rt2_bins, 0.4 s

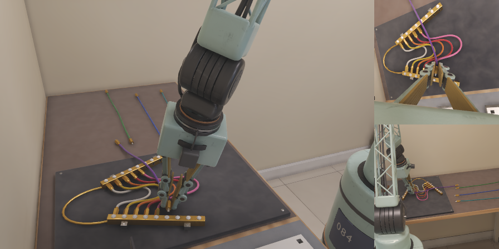R 594 -138 50, 15 -23 -96, -91 34 -23, 11. Base. Camera 751 384 547, -31 -82 -48, -94 34 2

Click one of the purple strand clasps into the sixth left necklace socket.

0 131 131 121 131 127 129 255 128 128 128
